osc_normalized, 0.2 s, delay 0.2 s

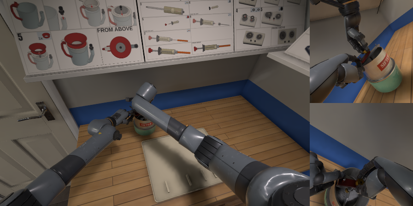R 742 -172 172, 0 1 -100, 97 -26 0, 15, tips 15 29 123, 25 60 124, 6 62 125, -14 43 56. L 723 -71 119, 32 -34 -89, -62 64 -46, 0, tips 35 -77 94, 30 -110 121, 6 -40 65, -13 -37 60. Base. Camera 146 -27 745, 71 -25 -66, -33 -94 0

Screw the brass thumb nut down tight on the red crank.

[0.001, 0.001, 0.004, -0.004, -0.002, 0.051, 1.00, 0.000, 0.000, 0.000, 0.000, 0.000, 0.000, 0.000, 0.000, 0.000, 0.000, 0.000, 0.000, 0.002, 0.001, 0.039, 0.000, 0.000, 0.000, 1.00, 0.000, 0.000, 0.000, 0.000, 0.000, 0.000, 0.000, 0.000, 0.000, 0.000, 0.000, 0.000, 0.000, 0.000, 0.000]
